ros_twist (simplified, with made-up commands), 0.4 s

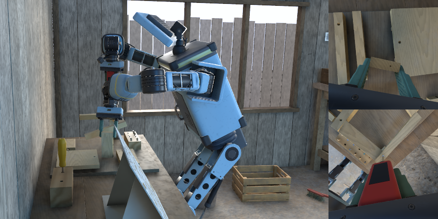R 447 -13 1099, -1 -2 -100, 85 -53 0, 42. L 492 269 921, 13 40 -91, 96 -30 1, 49. Base. Camera 626 1995 1405, -21 -95 -21, -98 21 2

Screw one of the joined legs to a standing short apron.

right_twist: {linear: {x: 0.000, y: 0.000, z: 0.000}, angular: {x: 0.00, y: 0.00, z: 0.00}}
right_gripper: {position: 0.030}
left_twist: {linear: {x: 0.002, y: 0.000, z: -0.019}, angular: {x: 0.02, y: -0.01, z: 0.00}}
left_gripper: {position: 0.037}
cmd_vel: {linear: {x: 0.000, y: 0.000}, angular: {z: 0.000}}
